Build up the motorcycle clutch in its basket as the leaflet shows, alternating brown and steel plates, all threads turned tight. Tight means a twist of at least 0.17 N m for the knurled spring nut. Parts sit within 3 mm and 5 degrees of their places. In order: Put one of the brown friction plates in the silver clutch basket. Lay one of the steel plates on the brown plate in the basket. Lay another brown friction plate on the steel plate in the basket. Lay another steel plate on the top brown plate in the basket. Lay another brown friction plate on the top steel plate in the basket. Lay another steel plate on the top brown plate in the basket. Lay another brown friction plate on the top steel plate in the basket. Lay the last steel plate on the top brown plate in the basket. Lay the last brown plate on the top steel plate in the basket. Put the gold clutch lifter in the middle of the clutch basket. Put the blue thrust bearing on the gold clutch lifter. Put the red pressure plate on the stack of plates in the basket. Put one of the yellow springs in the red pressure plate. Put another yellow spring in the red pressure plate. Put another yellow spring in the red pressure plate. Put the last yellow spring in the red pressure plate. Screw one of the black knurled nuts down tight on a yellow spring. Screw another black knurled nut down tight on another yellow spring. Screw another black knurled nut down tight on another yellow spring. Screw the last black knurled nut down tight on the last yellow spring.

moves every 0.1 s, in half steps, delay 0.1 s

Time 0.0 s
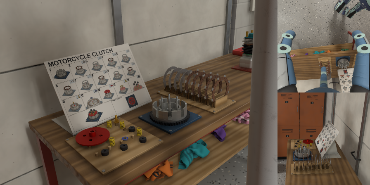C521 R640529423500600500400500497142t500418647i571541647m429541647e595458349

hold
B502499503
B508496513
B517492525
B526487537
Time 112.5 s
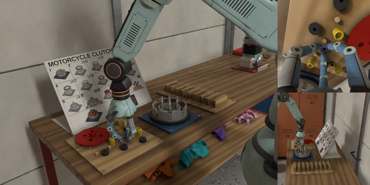C521 R482618446501600499438502578023t500480646i517510646m483510646e532486431

Rt500504500m504498500
Rt500504500i501500500m500501500
Rt500501500i499500500m501500500
Rt500503498i494497497m506497497
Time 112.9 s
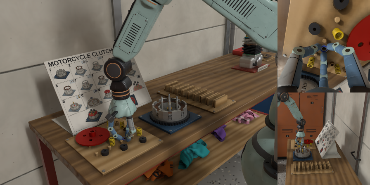C521 R482618446501600499438501578018t500484647i515509647m485509647e532486431

Rt500504497i492495496m508495496
hold
Ri494496498m507497498
Rt500503499i495497498m505498498
Ri494497498m506497498
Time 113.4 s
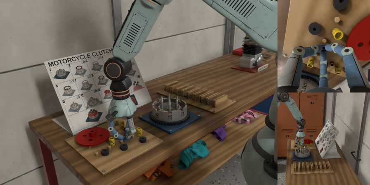C521 R482618446501600499438502578010t500487644i512506645m488506645e532486431

Rt500504499i493497497m507497497
Rt500505498i492496496m508496496
Ri491495495m509496495
Rt500506497i490495494m510495494
Rt500507497i489494494m511494494
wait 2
R502478499
R505448502
R517418514
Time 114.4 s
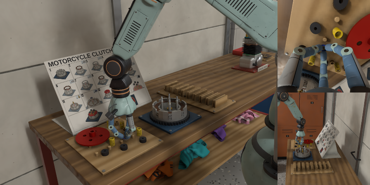C521 R482614446501600499438502578009t500488645i512506645m489506645e533484431

R533402527
R551406543502498499500
R564422557503498503500
R578452571506500504500
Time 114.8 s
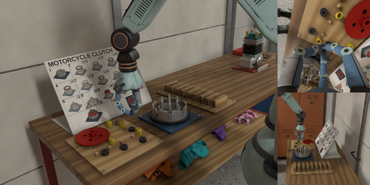C521 R490594454500600500437500578009t500488645i512506645m489506645e546472430

R590480579509498505500
R597496583509498507500
R597500583510500509500
R595502583512500508500
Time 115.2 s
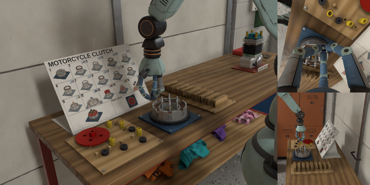C521 R510590471494600505436492577009t500488645i512506645m489506645e561464432

R585504577511498506500
R560518553508498503500
R529532527
R508526509
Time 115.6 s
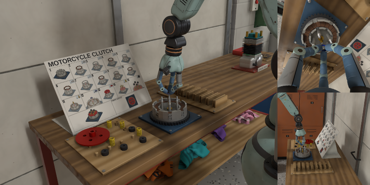C521 R526592485490599511436485576009t500488645i512506645m489506645e569462436

hold
hold
hold
R500502500503500503500
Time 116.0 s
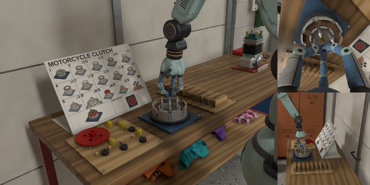C521 R526595486490599512436485576009t500488645i512506645m489506645e568463438

R499508498507500506500
R501510497507500506500
R499510498507500506500
R499510498
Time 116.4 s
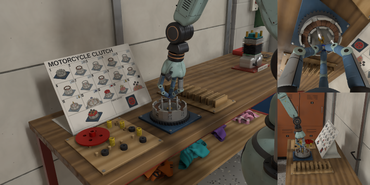C521 R526596486486598516437479575009t500488645i512506645m489506645e568463438

R500512500
R500512500
R500510500
R500510500
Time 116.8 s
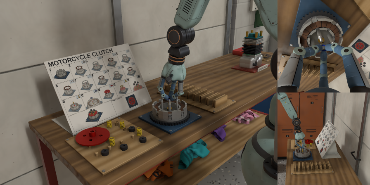C521 R526599486485597517437477575009t500488645i512506645m489506645e567464439

R500510500
R500510500
R500510500
R500510500
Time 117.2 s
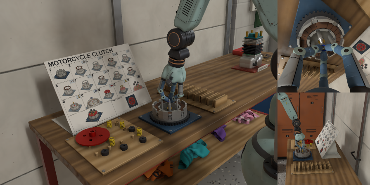C521 R526601486485597517437477575009t500488645i512506645m489506645e566465440

R500510500
R500508500
hold
R502502499
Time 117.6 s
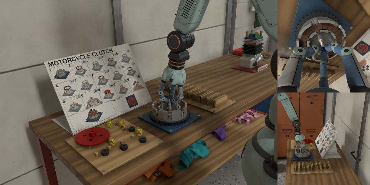C521 R526603486485597517437478575009t500488645i512506645m489506645e565466441

hold
R500500500
hold
Rt500504497i492497495m507496495
